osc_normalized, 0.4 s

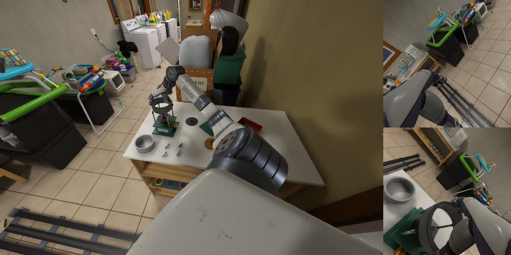R 577 -516 210, 7 -14 -99, 89 47 0, 96, tips 15 -15 121, 22 113 120, 5 111 124, -12 106 122, -28 103 103. L 625 -5 405, 0 0 -100, -100 0 0, 96, tips 15 12 123, 21 -106 124, 4 -106 125, -13 -107 122, -28 -104 102. Base. Head -58 46. Camera 92 -69 660, 37 -60 -72, -85 -52 0

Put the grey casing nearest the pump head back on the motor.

[0.002, -0.001, -0.064, 0.000, 0.000, 0.000, -0.99, 0.008, -0.003, 0.000, 0.000, 0.000, 0.000, 0.000, 0.000, 0.000, 0.000, 0.000, 0.000, 0.000, 0.000, 0.000, 0.000, 0.000, 0.000, 0.000, 0.000, 0.000, -1.00, 0.000, 0.000, 0.000, 0.000, 0.000, 0.000, 0.000, 0.000, 0.000, 0.000, 0.000, 0.000, 0.000, 0.000, 0.000, 0.000, 0.000, 0.000, 0.000, 0.000]
